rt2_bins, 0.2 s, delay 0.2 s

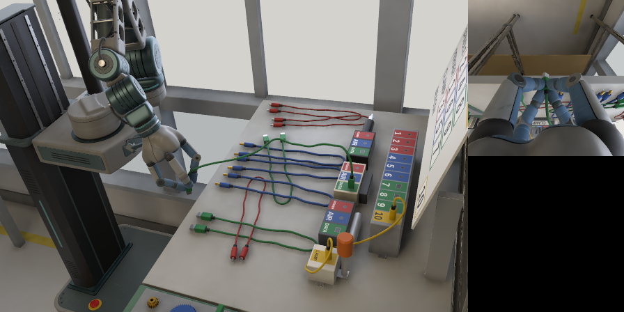R 411 -126 896, 42 1 -91, 64 71 30, 9, tips 0 -16 155, 15 0 155, 0 12 154, -12 0 154. Base. Camera 954 -899 1634, -37 72 -59, 92 38 -12

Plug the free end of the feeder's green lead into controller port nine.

0 127 127 116 129 152 127 255 128 130 126 124 128 125 128 125 125 131 128 125 128 128 128
